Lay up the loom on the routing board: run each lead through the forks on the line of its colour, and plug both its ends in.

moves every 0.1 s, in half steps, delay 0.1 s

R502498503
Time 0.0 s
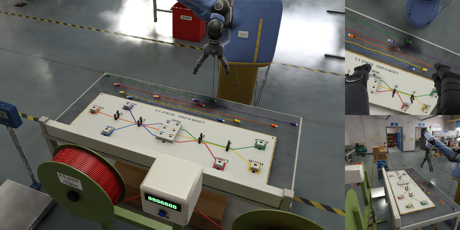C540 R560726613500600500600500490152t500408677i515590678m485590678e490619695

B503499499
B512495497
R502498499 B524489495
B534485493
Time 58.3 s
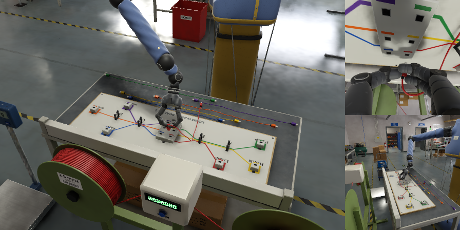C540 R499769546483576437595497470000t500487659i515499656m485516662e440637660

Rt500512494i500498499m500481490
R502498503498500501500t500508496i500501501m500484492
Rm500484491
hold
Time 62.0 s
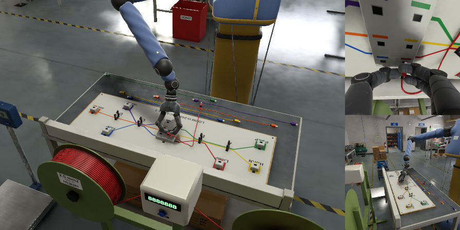C540 R500776542491585449595492470000t500487660i515500657m485515662e444639653

R507498503495486514500t500513492i500496498m500480488
R507498503494488512500t500511493i500498498m500481488
R508500504491500511500t500513492i500496497m500480487e507506490
R507500507490512510500t500515490i500495496m500478486
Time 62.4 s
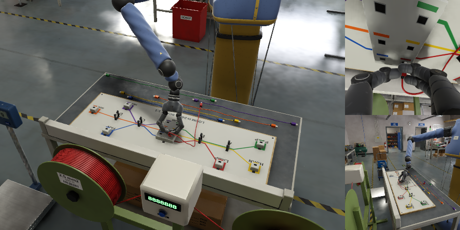C540 R501776542486582444598501478000t500487660i515500657m485515662e445639652

R509502506493506507500t500517489i500494496m500477485
R506504505495496504500t500519488i500493495m500476484
R504504505497494502500
Ri500493495m500475484
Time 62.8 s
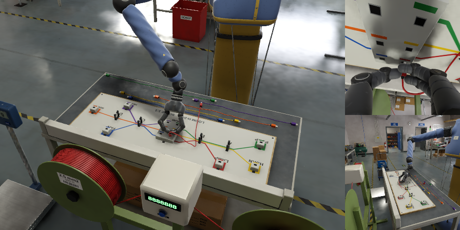C540 R501776543480578440597505475000t500487660i515499656m485515662e446640651

hold
hold
R503500500509488496500
R502498499519478491500
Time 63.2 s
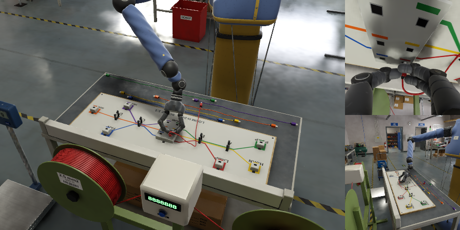C540 R501776543481577439597506476000t500487660i515499656m485515662e446640651

R500498500515490489500
R498498501509508491500t500517490i500494496m500476485
R498498501504516492500t500515491i500495497m500478486
R498498501503520493500t500517490i500494496m500476485
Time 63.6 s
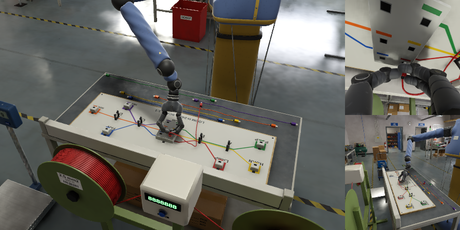C540 R501776542489584446598501482000t500487660i515499656m485515662e445638652

R504498505500524503500t500519488i500493494m500475483e517508475
R509498506497524512500
R512500506495510516500i500492494
R511500505493494515500
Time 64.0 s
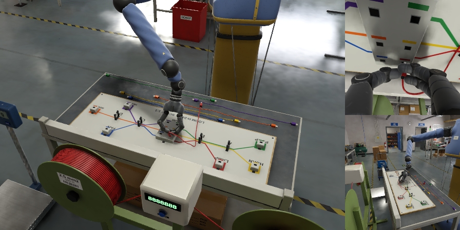C540 R501776543480583448594502467000t500487660i515499656m485515662e448639648

R509500506492484513500
R506502505493482510500
R502502503494478502500
R498502501495476494500
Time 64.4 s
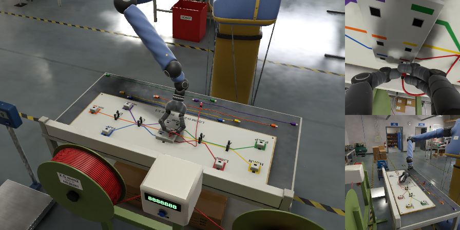C540 R502776543477578442596509474000t500487660i515499656m485515662e448639648

R500502503497494492500e489496515
R501504504498514497500
R504504502499514498500
R504502502500506500500
